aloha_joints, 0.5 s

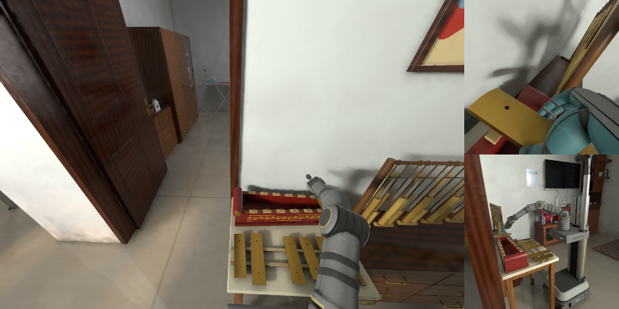R joints 30 61 15 60 115 -42 -65, 633 -301 151, 36 0 -93, 1 -100 1, 45, tips 12 11 105, 17 68 105, 3 69 105. Torso joints 545. Base. Camera 30 161 818, 84 4 -55, 4 -100 0
[0.519, 1.066, 0.266, 1.044, 2.007, -0.735, -1.139, 0.55, 0.012, 0.011, 0.105, 0.017, 0.068, 0.105, 0.003, 0.069, 0.105, 0.545, 0.000, 0.000, 0.000]

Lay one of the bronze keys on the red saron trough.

[0.517, 1.097, 0.258, 1.039, 1.993, -0.711, -1.112, 0.37, 0.016, 0.048, 0.093, 0.017, 0.043, 0.099, 0.003, 0.055, 0.101, 0.545, 0.000, 0.000, 0.000]
